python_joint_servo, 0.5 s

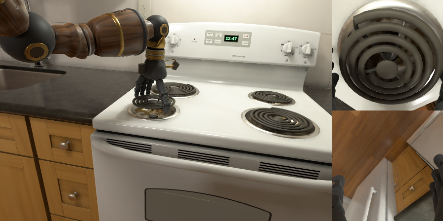R joints 53 0 62 0 -114 -90, 699 -236 200, 0 0 -100, 0 100 0, 126, tips 0 -75 145, 23 74 147, 0 74 147, -23 74 147. L joints 22 35 72 30 -97 79, 540 530 34, -1 5 -100, 0 -100 -5, 126, tips 0 85 139, 23 -82 141, 0 -85 140, -23 -82 142. Torso joints 915. Camera 195 -93 294, 50 78 -38, 85 -53 3
right.servo_j([0.920, 0.000, 1.075, -0.001, -1.996, -1.571])
right.gripper.move(0.126)
right.move_thumb(0.000, -0.075, 0.145)
right.move_index(0.023, 0.074, 0.147)
right.move_middle(0.000, 0.074, 0.147)
right.move_ring(-0.023, 0.074, 0.147)
left.servo_j([0.377, 0.611, 1.264, 0.519, -1.690, 1.387])
left.gripper.move(0.126)
left.move_thumb(0.000, 0.085, 0.139)
left.move_index(0.023, -0.082, 0.141)
left.move_middle(0.000, -0.085, 0.140)
left.move_ring(-0.023, -0.082, 0.142)
torso.move(0.915)

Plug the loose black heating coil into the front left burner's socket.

right.servo_j([0.920, 0.000, 1.076, 0.000, -1.996, -1.572])
left.servo_j([0.385, 0.602, 1.245, 0.517, -1.690, 1.380])
left.move_thumb(0.000, 0.072, 0.145)
left.move_index(0.023, -0.075, 0.144)
left.move_middle(0.000, -0.072, 0.146)
left.move_ring(-0.023, -0.076, 0.144)
